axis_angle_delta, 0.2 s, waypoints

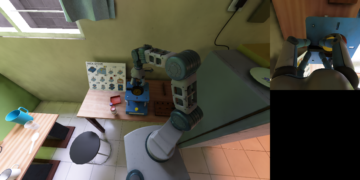R 521 26 195, 0 0 -100, -53 85 0, 47, tips 0 -34 157, 32 0 157, 0 32 157, -33 0 157. Base. Head -11 52. Camera 13 149 771, 60 -12 -79, -19 -98 0

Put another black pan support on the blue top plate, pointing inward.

position: 0.0 0.0 0.0; gripper: 4.4; thumb: 0.0 0.1 0.0; index: 0.0 0.0 0.0; middle: 0.0 0.0 0.0; ring: 0.0 0.0 0.0
base: 0.0 0.0 0.0
head: 0.1 0.0
